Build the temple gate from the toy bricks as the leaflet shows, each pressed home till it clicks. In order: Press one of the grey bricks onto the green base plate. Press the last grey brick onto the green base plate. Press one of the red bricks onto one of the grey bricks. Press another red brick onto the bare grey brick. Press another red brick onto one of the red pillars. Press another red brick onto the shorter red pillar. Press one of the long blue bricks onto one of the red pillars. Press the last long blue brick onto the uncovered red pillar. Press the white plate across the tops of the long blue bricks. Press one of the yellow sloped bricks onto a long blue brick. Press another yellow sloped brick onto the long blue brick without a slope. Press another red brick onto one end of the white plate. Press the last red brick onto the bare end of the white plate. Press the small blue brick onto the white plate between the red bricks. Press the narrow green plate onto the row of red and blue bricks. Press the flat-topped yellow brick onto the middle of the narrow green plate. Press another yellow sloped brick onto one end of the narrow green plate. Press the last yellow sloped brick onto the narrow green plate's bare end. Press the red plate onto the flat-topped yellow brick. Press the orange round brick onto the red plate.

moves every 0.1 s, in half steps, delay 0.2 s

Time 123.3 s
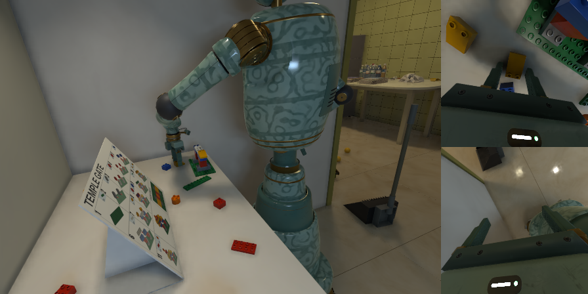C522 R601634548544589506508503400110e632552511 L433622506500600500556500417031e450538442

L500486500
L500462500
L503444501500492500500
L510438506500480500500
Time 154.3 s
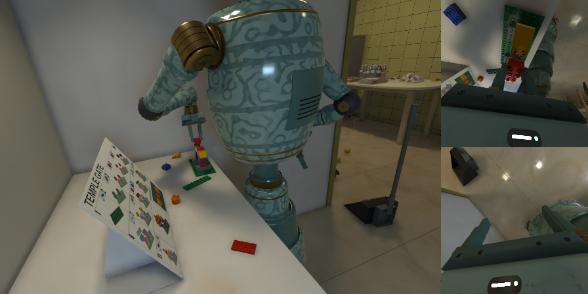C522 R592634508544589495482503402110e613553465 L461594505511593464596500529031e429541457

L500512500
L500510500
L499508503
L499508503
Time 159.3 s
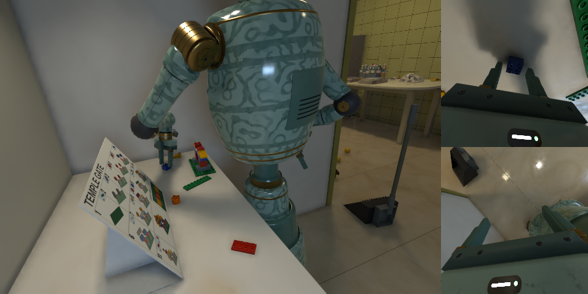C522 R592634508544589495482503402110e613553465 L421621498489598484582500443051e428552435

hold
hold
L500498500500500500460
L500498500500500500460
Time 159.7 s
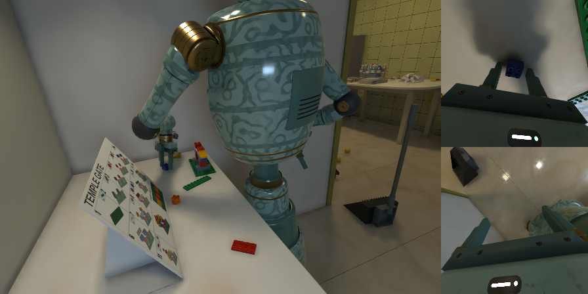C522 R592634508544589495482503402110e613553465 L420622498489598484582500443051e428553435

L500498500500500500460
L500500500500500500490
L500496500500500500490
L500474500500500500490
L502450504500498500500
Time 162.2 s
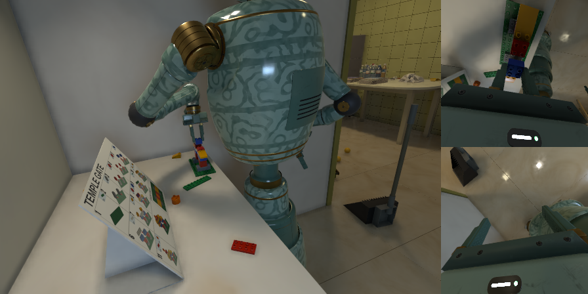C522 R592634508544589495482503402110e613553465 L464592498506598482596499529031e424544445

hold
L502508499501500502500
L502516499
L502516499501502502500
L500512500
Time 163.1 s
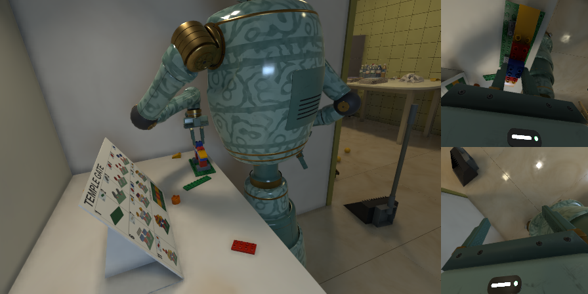C522 R592634508544589495482503402110e613553465 L464596498505598482596500528031e425546444

L500510500
L500510500
L500506500
L500502500
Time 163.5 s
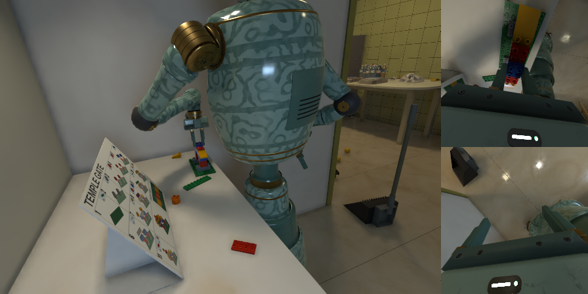C522 R592634508544589495482503402110e613553465 L464598498505598482596500528031e426547444

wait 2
L500502500
L500506500498498501500
L499508498
L499510498e509512496
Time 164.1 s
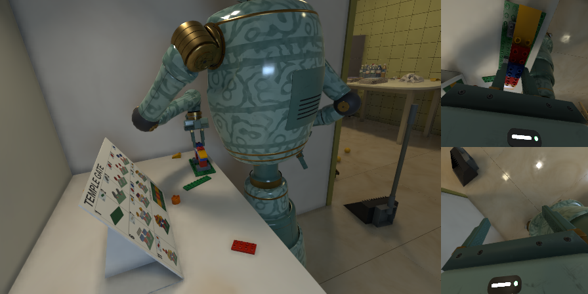C522 R592634508544589495482503402110e613553465 L464598498505598482596500528031e427548444

L499514498
L499518498
L499520498
L499524498501500502500
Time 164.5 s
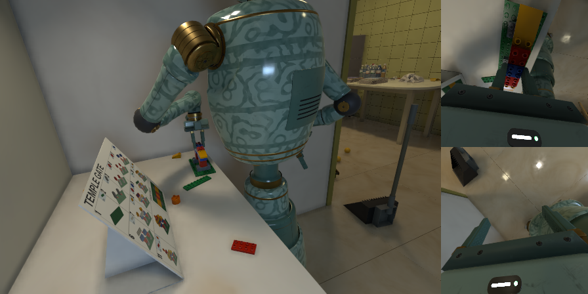C522 R592634508544589495482503402110e613553465 L464600498505598482596501529031e428549444

hold
hold
L499512498
L499502498501500502516
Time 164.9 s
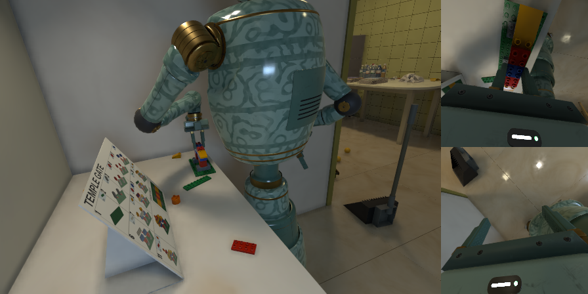C522 R592634508544589495482503402110e613553465 L464600498505598482596501529031e428549444

L501500497
hold
hold
L500494500
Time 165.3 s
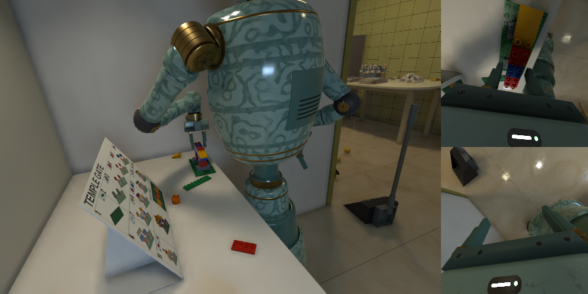C522 R592634508544589495482503402110e613553465 L464600498504598482596501529047e428549444

L498472501
L494448501500500500504
L472428498500498500500
L445424493499492498500e451444491
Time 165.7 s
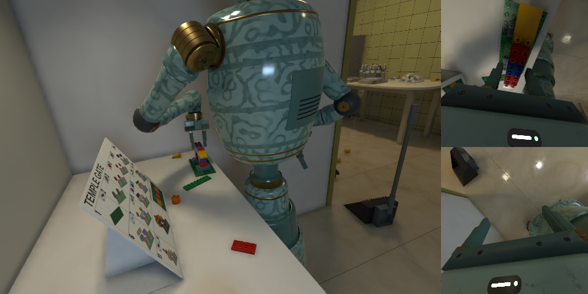C522 R592634508544589495482503402110e613553465 L464596498504598482596502529047e425545445

L420432490499480498500e450448471
L410446488500468500500e454452460
L410456488500462500500e459456458
L415462490500460500500e467462460
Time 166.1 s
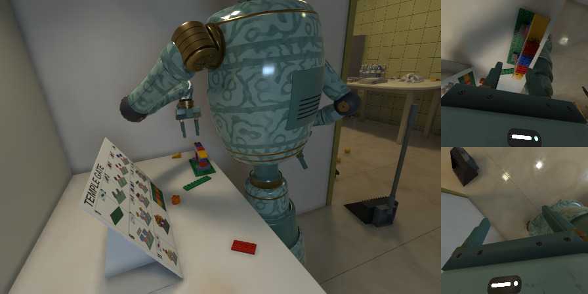C522 R592634508544589495482503402110e613553465 L451582496506598483592501538051e415535440

L420470490498460501500e474468461
L422474487498460501500e480472463
L427480482500460500500
L431488478501460502500
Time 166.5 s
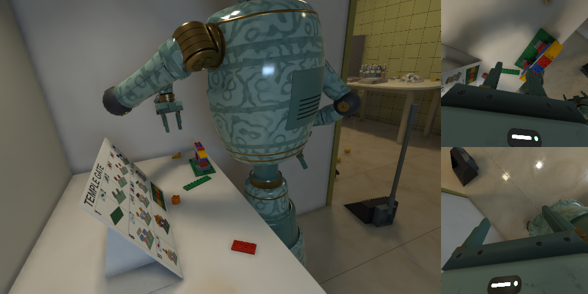C522 R592634508544589495482503402110e613552465 L434575494511598485578501563051e409528432

L440502469501460502500
L452516461501460502500
L474530455500462500500
L495542453500462500500
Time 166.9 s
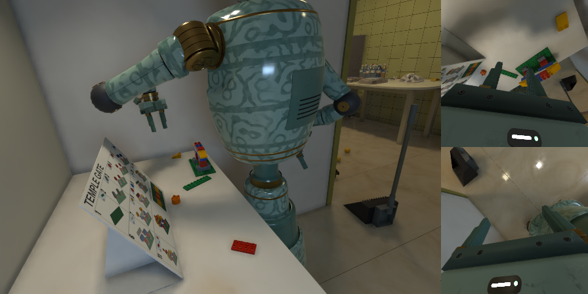C522 R592634508544589495482503402110e613553465 L422573490514598488559501581051e407525424

L513546454500460500500
L525546456501460502500e513520445
L534542456501460502500
L542536459500460500500
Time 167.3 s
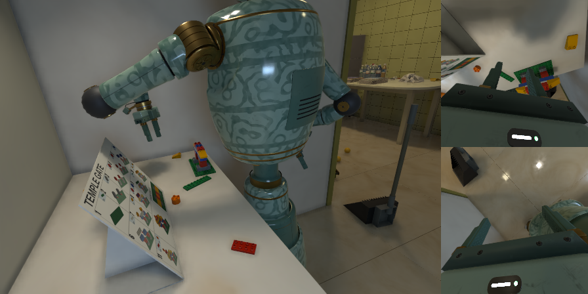C522 R592634508544589495482503402110e613553465 L420582480517598493531501595051e408528409

L549530463500460500500
L554526465500460500500
L559520467500460500500
L562516467502462499500
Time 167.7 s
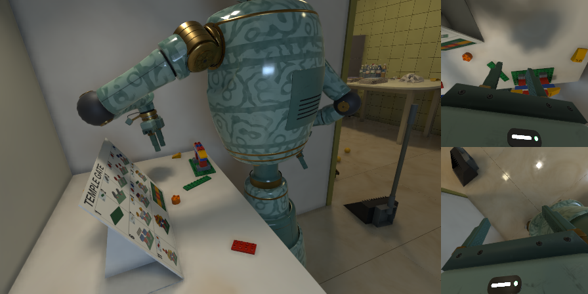C522 R592634508544589495482503402110e613553465 L429589472517598499502501600051e410529400

L567512469502462499500
L566510472500462500500
L557508479500468500500
L544510485500476500500
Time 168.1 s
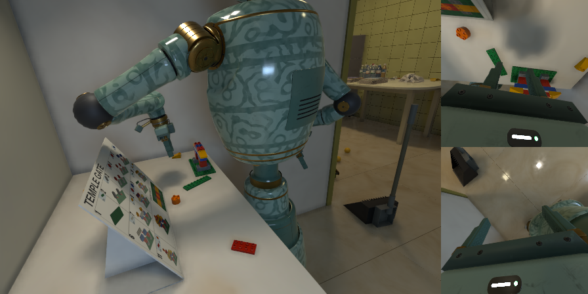C522 R592634508544589495482503402110e613553465 L442593465517598504474500597051e413530393

L537510489500482500500e515522486
L535510490502484499500e549560476
L535512494502486499500e600610464
L526518489500486500500e645630460
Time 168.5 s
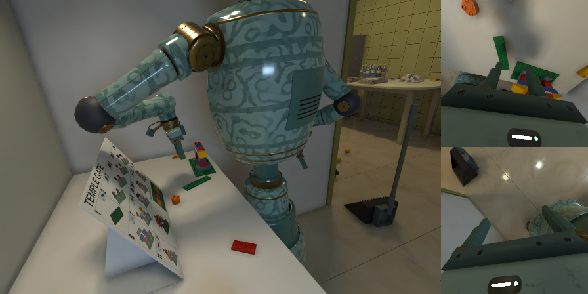C522 R592634508544589495482503402110e613553465 L451595462516599507458500591051e418536390

L522524485498484501500e646606466
L519524484499484503500e607562477
L521524488499486503500e573534485
L520524490498486501500e554518487
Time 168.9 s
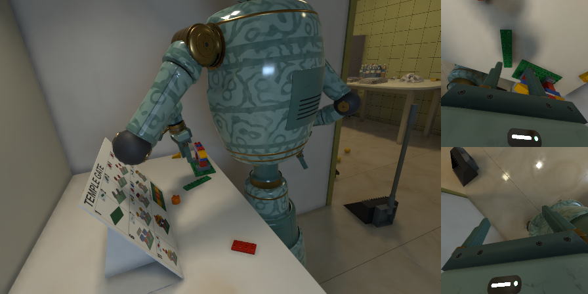C522 R592634508544589495482503402110e613553465 L457598460516598509448500586051e444556383

L522542491500482500500e556514484
L523562493501478502500e574518482
L517566494501482502500e579520488
L509552496e570516497
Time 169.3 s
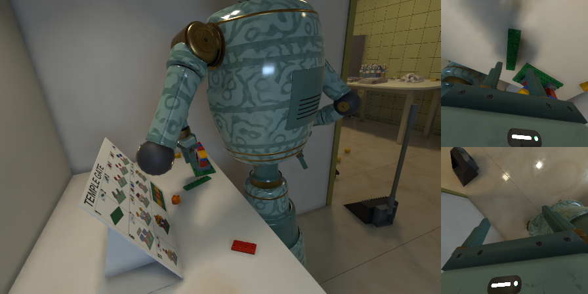C522 R592634508544589495482503402110e613553465 L461606458514598511438500579051e457560379

L504532498e543510501
L500512500e516504501
Le503500501
hold
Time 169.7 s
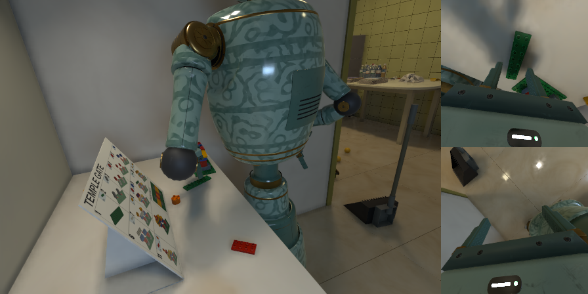C522 R592634508544589495482503402110e613553465 L463615457513598512434500575051e466563379

hold
L502508504
L504518507
L503528505
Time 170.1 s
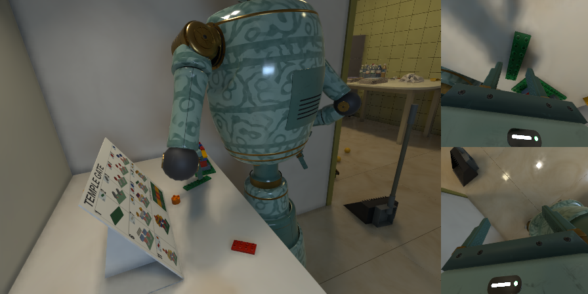C522 R592634508544589495482503402110e613553465 L463616457513598512434500575051e466563379

L501534502
L500532500
L500522500
L500510500
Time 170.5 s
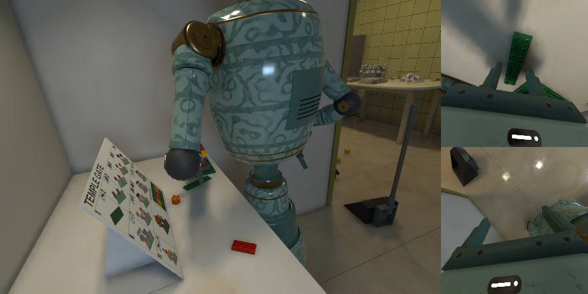C522 R592634508544589495482503402110e613553465 L463622458513599512434500575051e467563380

L500504500
hold
L500500500500500500460
L500498500500500500460
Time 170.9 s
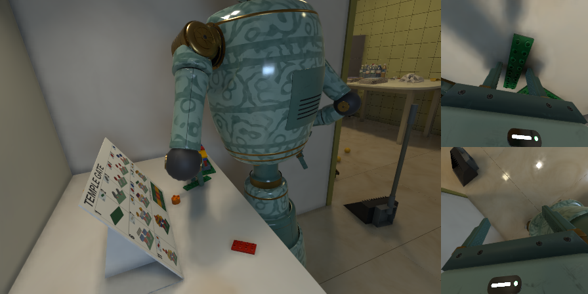C522 R592634508544589495482503402110e613553465 L463624458513598512434500575051e468564380

L500498500500500500460
L500500500500500500490
L500500500500500500490
L500500500500500500490
hold
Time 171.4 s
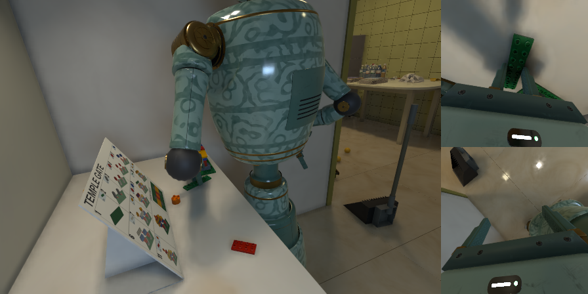C522 R592634508544589495482503402110e613553465 L463624458513598512434500575031e468564380

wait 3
Le508504503
Le532508507
Le554512511
Le563512516
Le547508515
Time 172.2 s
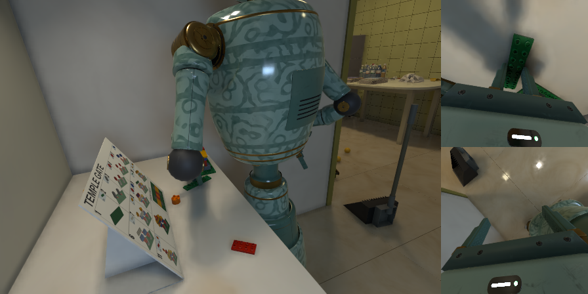C522 R592634508544589495482503402110e613553465 L463624458513598512434500575031e470564381

hold
hold
hold
hold
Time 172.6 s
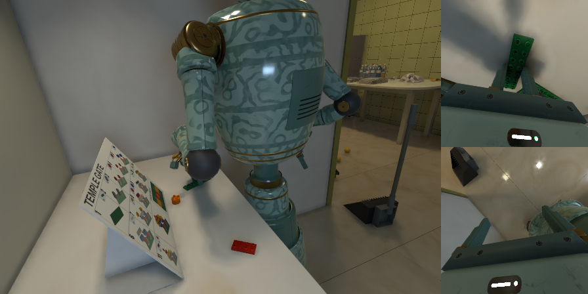C522 R592634508544589495482503402110e613553465 L463624458513598512434500575031e479566383

L500472500
L496446502500502500500
L469440510500512500500
L439448521499524498500
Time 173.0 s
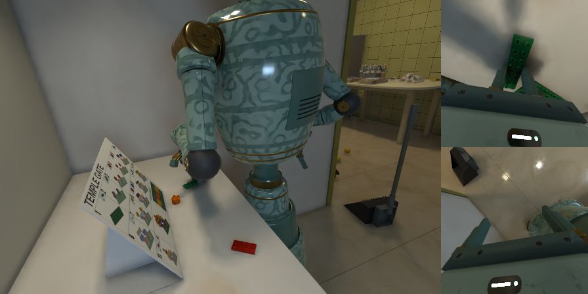C522 R592634508544589495482503402110e613553465 L463618458513598512434499575031e480566383

L421460525499534498500
L418472524498538501500
L425480523498540501500
L431482523500540500500
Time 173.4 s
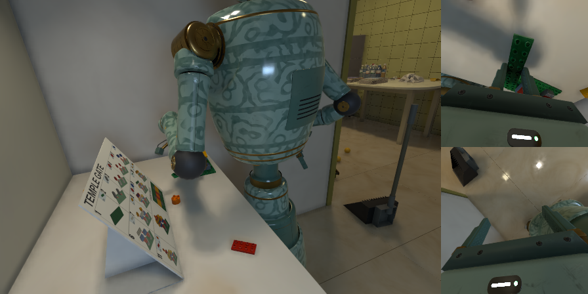C522 R592634508545589495482503402110e613553465 L449610463515599508452500588031e465568391

L434484525500540500500
L440484527501540502500
L446482531501540502500
L452480534500538500500e453490550
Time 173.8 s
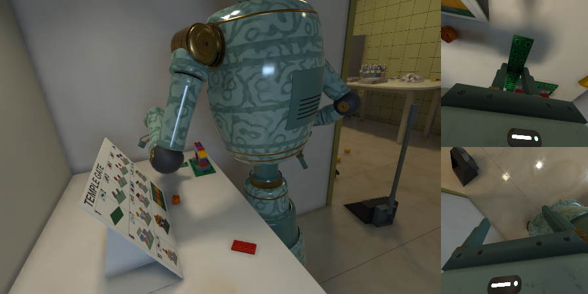C522 R592634508544589495482503402110e613553465 L435607468516599503479500598031e449566399

L458478543500540500500e450486553
L470478548500540500500e444476550
L483476551501540502500e443472548
L494476552500540500500e450472549
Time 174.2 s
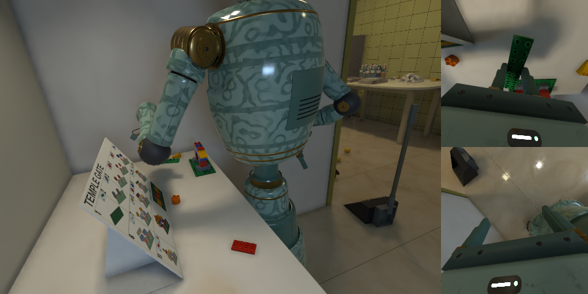C522 R592634508544589495482503402110e613553465 L426602477516599499509500600031e438562409

L506474553500540500500e458472552
L517474552500540500500e465470551
L527474547502538499500e475478550
L533474544502538499500e478478546
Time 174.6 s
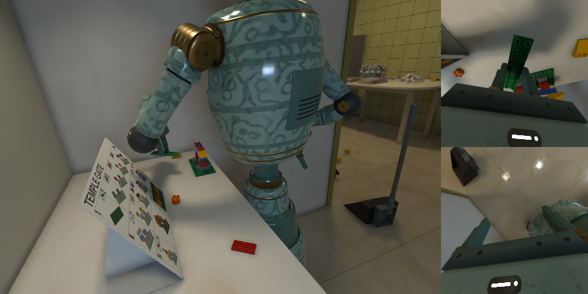C522 R592634508545589495482503402110e613553465 L427597487515599494537500593031e429556420

L541472538500540500500e477474545
L546472531500540500500e475470541
L553472523500540500500e478472537
L559472516500540500500e479470535
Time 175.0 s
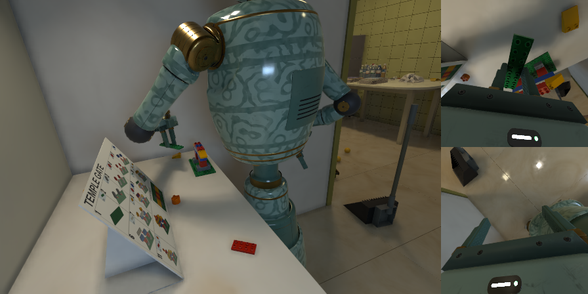C522 R592634508545589495482503402110e613553465 L435592495512599490562501579031e425551429

L563472510500540500500e484470535
L565474506499540498500
L573476504499540498500
L577486502500540500500e501482542
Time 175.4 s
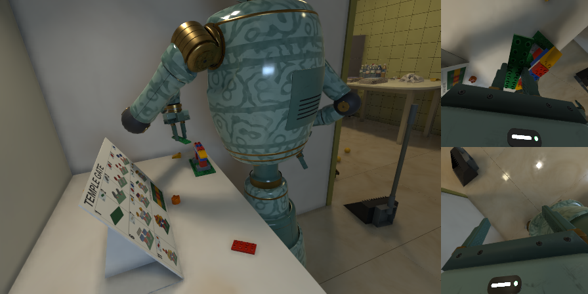C522 R592634508545589495482503402110e613553465 L448586498508599487582501558031e421545437

L572508501500538500500
L560532500498532501500
L538544499499522498500
L513542500499512498500
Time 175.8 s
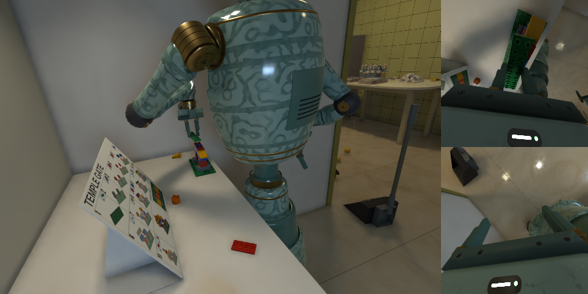C522 R592634508544589495482503402110e613553465 L462588498504599485594502534031e424545444

L502526499
hold
hold
L500500500
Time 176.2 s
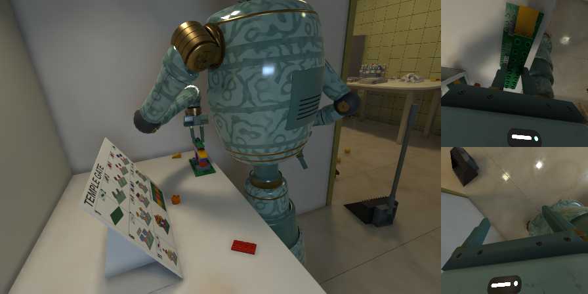C522 R592634508544589495482503402110e613553465 L464593498504599484596501529031e428549443

hold
L500504500
L498508501499500503500
L498510501e511510499
L500510500
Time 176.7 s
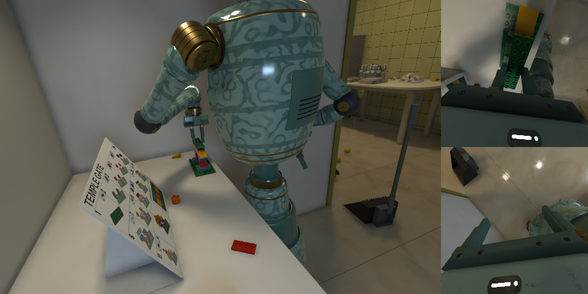C522 R592634508544589495482503402110e613553465 L464594498503599484596502529031e428550443

L502512499
L502516499
L502522499
L502528499
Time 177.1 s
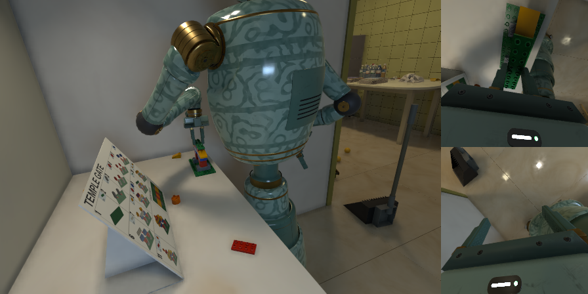C522 R592634508544589495482503402110e613553465 L464596498503599484596502529032e430551443

L502530499
hold
hold
hold
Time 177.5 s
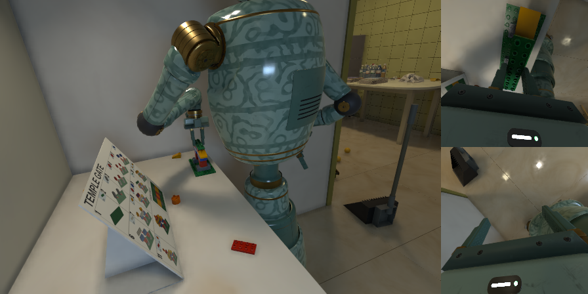C522 R592634508544589495482503402110e613553465 L463597498502599484596503529032e430552443

L501510497
L501502497
L502500499
L502498499499500498512
hold
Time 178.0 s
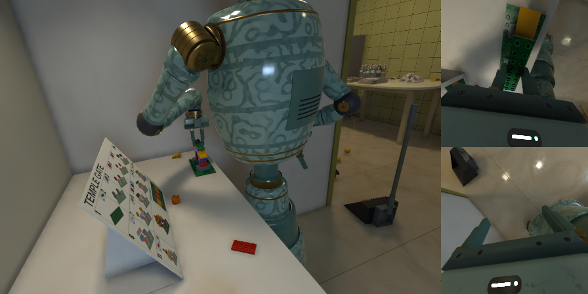C522 R592634508544589495482503402110e613553465 L463597498502599484596503529031e430552442

hold
hold
hold
L500496500
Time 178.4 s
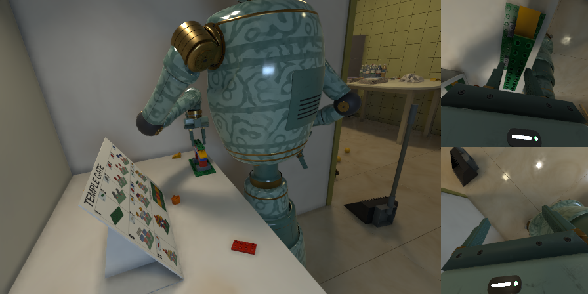C522 R592634508544589495482503402110e613553465 L464597498503599483596502529043e430552443

L500492500
hold
hold
hold
L501500497500500500460
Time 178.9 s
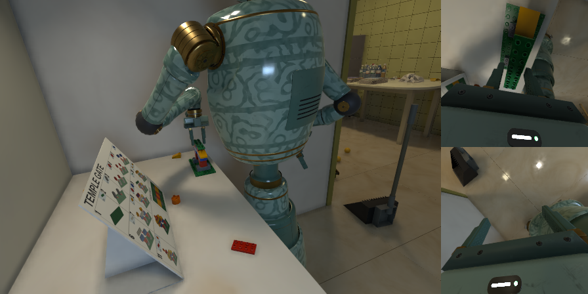C522 R592634508544589495482503402110e613553465 L464596498503599483596502529043e429551443

L499500498500500500460
L500500500500500500462
hold
L500496500
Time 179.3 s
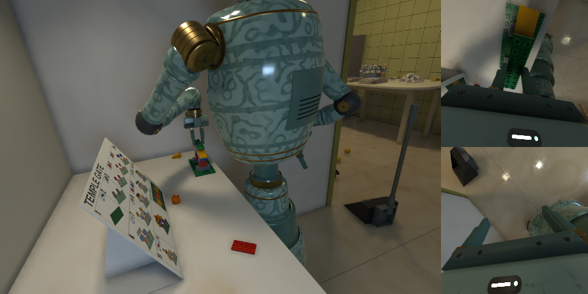C522 R592634508544589495482503402110e613553465 L464596498503599483596502529031e429551443

L500492500
hold
L500496500
hold
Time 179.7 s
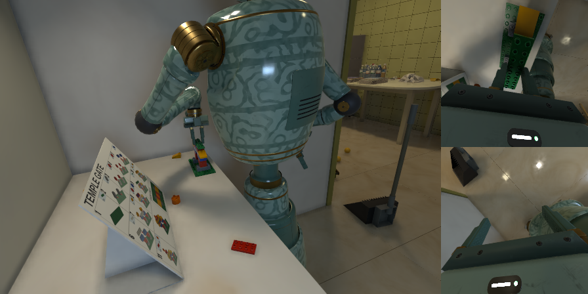C522 R592634508544589495482503402110e613553465 L464595498503599483596502529031e429550443

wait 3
L499502498
L499506498
L500510500
L502512499e512514497
